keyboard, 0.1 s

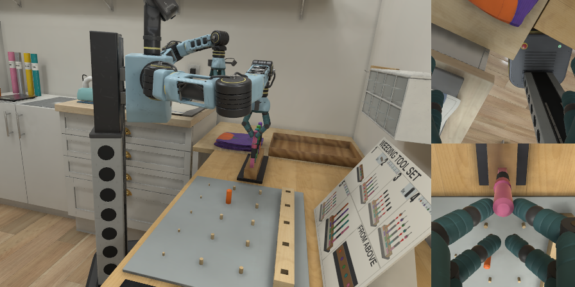R 160 276 1054, 0 100 0, 97 0 -23, 12, tips 19 -14 131, 19 15 131, -19 9 129, -19 -10 130. L 16 167 1495, 0 100 0, 21 0 -98, 112, tips 19 66 131, 19 -66 131, -19 -66 131, -19 66 131. Base. Camera 466, 2 29 96, 100 -6 0

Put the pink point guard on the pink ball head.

R> f1 x12
